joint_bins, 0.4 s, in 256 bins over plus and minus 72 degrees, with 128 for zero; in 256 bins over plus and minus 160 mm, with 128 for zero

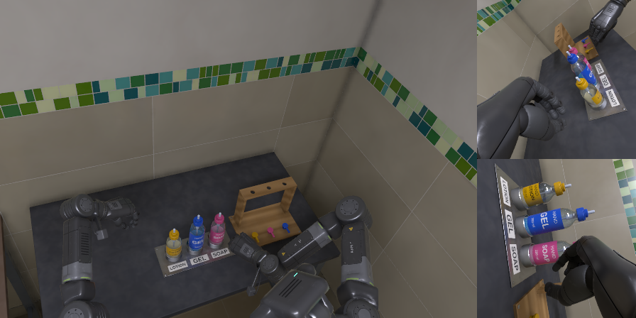R joints 99 36 -131 128 0 -72 77, 462 -124 109, 58 -28 -76, 69 67 28, 11, tips 15 28 125, 15 65 126, 6 44 74, -10 40 67, -21 39 59. L joints 77 38 -53 57 107 -84 -60, 585 231 238, 4 -19 -98, -23 95 -20, 3, tips 15 -37 124, 24 -56 125, 6 -56 126, -10 -40 66, -22 -39 59. Torso joints 349. Base. Camera -199 357 1382, 60 -37 -71, -40 -91 13

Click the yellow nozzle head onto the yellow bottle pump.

116 154 132 123 102 163 101 29 128 128 128 128 128 128 128 128 128 128 128 128 128 128 128 128 128 127 128 127 128 126 8 128 128 128 128 128 128 128 128 128 128 128 128 128 128 128 131 128 128 128
